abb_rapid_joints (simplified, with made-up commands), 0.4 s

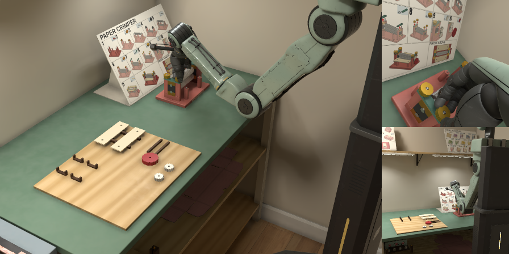R joints 0 28 93 -31 -97 47, 702 -95 123, 1 0 -100, 54 -84 0, 10, tips 9 43 146, 33 69 149, 8 75 150, -13 52 68. Torso joints 637. Base. Camera -440 1325 1099, 50 -67 -55, -79 -62 3
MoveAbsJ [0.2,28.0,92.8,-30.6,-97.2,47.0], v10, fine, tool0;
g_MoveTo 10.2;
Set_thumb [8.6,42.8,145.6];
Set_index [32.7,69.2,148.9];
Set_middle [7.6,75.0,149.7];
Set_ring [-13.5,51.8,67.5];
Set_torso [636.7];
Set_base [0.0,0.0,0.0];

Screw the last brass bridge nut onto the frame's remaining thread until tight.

MoveAbsJ [-2.5,34.3,81.7,-38.8,-106.6,68.4], v150, fine, tool0;
g_MoveTo 0.3;
Set_thumb [31.3,74.1,132.5];
Set_index [26.8,51.1,140.8];
Set_middle [6.2,52.3,138.8];
Set_ring [-13.4,51.9,67.6];
Set_base [-0.1,0.0,0.0];
